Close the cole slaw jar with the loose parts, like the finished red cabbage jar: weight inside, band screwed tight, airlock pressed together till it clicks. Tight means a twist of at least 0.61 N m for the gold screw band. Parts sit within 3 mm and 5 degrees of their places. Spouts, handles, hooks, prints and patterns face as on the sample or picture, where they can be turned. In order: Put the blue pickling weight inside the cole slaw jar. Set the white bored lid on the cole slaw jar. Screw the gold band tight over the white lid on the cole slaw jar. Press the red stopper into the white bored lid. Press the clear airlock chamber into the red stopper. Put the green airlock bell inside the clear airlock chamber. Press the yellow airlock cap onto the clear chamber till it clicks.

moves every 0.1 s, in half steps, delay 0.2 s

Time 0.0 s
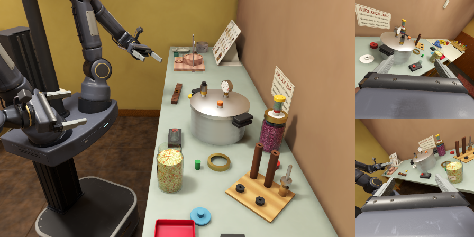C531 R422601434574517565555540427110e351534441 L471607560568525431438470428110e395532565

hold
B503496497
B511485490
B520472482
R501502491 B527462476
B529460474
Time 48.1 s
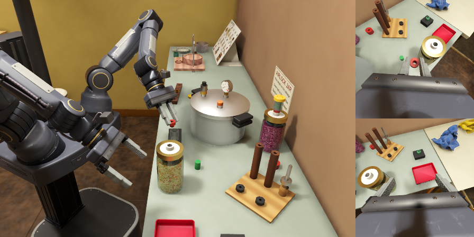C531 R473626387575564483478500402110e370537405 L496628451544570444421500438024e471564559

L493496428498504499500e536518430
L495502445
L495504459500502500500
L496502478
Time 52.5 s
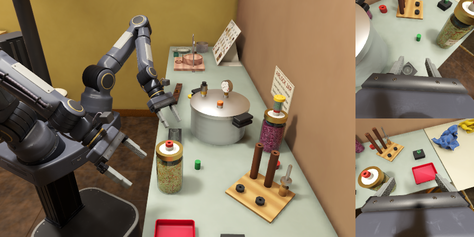C531 R473625388575564483478500402110e370537405 L496651486549569447426500432058e455575586

L498514513e496518512
Le499506504
L497500500
hold
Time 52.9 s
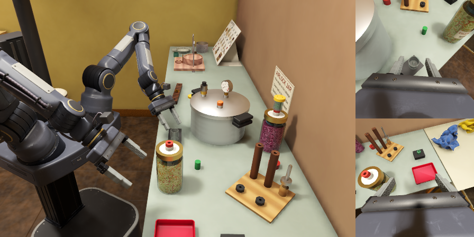C531 R473626388575564483478500402110e370537405 L496657492549570448428500431058e452582591

hold
L505518496
L509538491
L510546490
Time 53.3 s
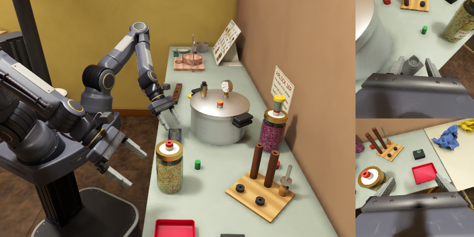C531 R473626388575564483478500402110e370537405 L496658492549570448428500431058e452583592

L506544492
L503536492
L502528494
L502516497
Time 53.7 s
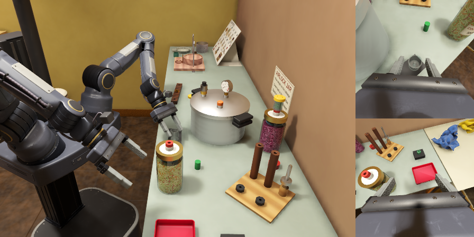C531 R473626388575564483478500402110e370537405 L499667491549570448428500431058e459596593

hold
hold
L497498500500500500460
L498498499500500500460
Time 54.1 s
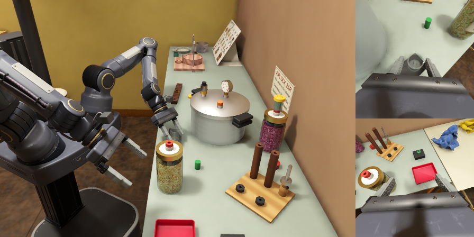C531 R473626388575564483478500402110e370537405 L499671490549570448428500431058e461602593

L498500499500500500460
hold
L497498500
L497498500501500498460
L497498500501500498490
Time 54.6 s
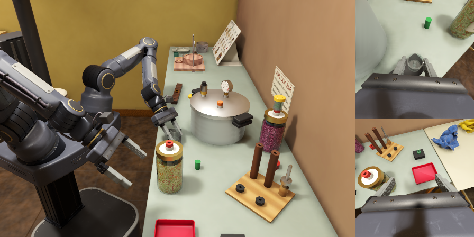C531 R473626388575564483478500402110e370537405 L499671490549570448428500431038e461602592

L498498499498500499490
L498498499498500499490
L499498502500500500500
hold
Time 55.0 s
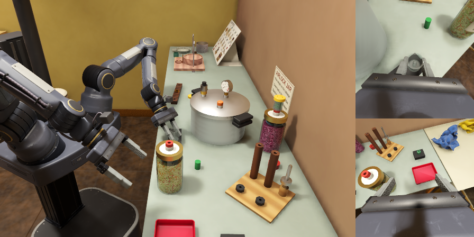C531 R473626388575564483478500402110e370537405 L499671490550569448428500431034e461602593

hold
hold
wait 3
L498474499
L498446496
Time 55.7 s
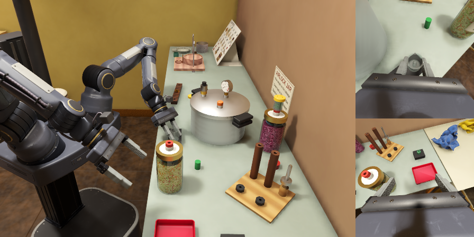C531 R473626388575564483478500402110e370537405 L499671490550570448428500431034e461602593

L496422485500502500500
L495414472500504500500
L496412455500504500500
L493414441500504500500e498410442
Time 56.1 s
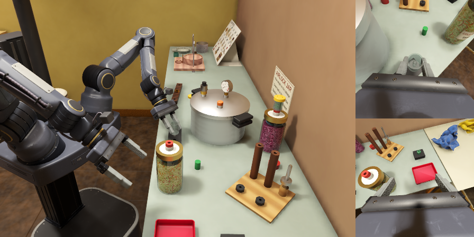C531 R473625388575564483478500402110e370537405 L499659488549570448427500431034e459589590

L493418431498504499500e502426440
L494422427498506499500e504436439
L493426421e512450439
L492430418500506500500e521466441
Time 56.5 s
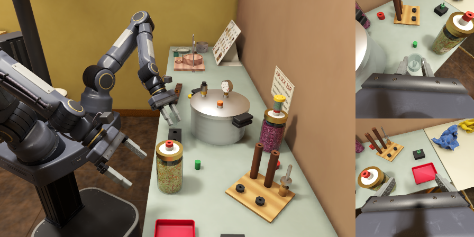C531 R473626387575564483478500402110e370537405 L498641475548570446425500434034e458568578

L492436415e529480442
L493438414500506500500e539490439
L492446413e544500436
L492452408498504499500
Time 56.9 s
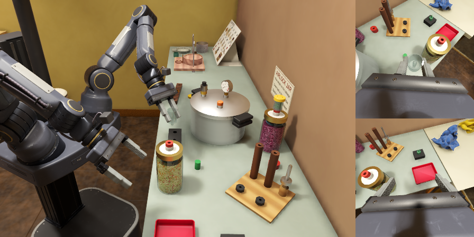C531 R473626387575564483478500402110e370537405 L497627457546570445423500436034e462560565

L492466415498504499500
L492476418500506500500
L493492431500504500500
L495506442
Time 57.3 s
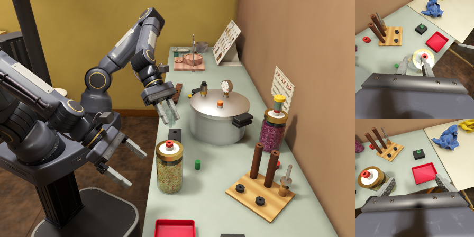C531 R473626387575564483478500402110e370537405 L496618439544570443421500439034e472560550

L496514458498502499500
L495518469
L496510485
L498502496
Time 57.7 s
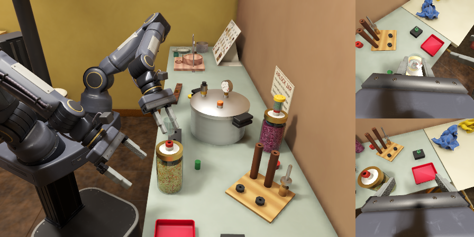C531 R473626387575564483478500402110e370537405 L495620427543570442419500441034e478563538

hold
hold
L502512501
L503526500e515518496
L500530500e516520494
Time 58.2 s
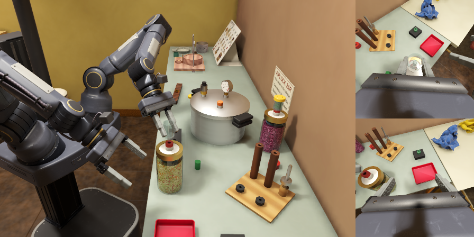C531 R473626387575564483478500402110e370537405 L495621426543569442419500441034e479564535

L499526502
L499528502502500501500
L499530502503500502500
L498534503506500505500
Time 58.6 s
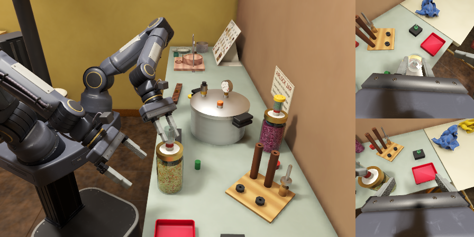C531 R473626387575564483478500402110e370537405 L495627425543569442419500441034e482567534

L496542505
L498544506506500505500
hold
hold
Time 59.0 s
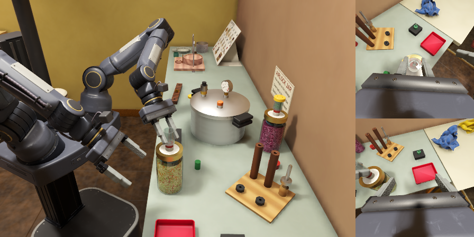C531 R473625388575564483478500402110e370536405 L495628425542569442419500441034e482568534

L499522504503500502500
L499504502502500501515
L500500500500498500500
hold
